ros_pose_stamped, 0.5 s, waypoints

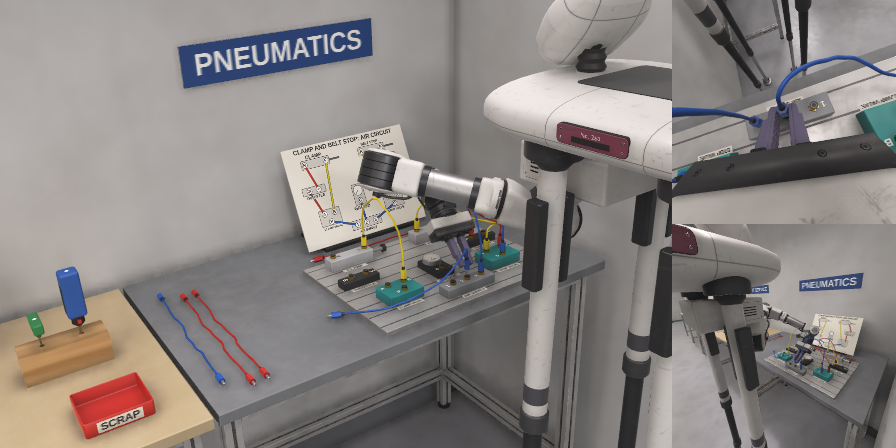R 521 -14 85, -70 10 -71, 14 99 0, 14. Base. Camera -708 1072 892, 79 -47 -39, -53 -85 -6
pose: {position: {x: 0.5209, y: -0.0141, z: 0.0849}, orientation: {x: -0.067, y: -0.921, z: -0.025, w: 0.382}}
gripper: {position: 0.0144}
base: {forward: 0.0000, left: 0.0000, turn_left: 0.000}

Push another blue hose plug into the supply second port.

pose: {position: {x: 0.5210, y: -0.0140, z: 0.0731}, orientation: {x: -0.067, y: -0.921, z: -0.025, w: 0.382}}
gripper: {position: 0.0004}
base: {forward: 0.0000, left: -0.0003, turn_left: 0.000}
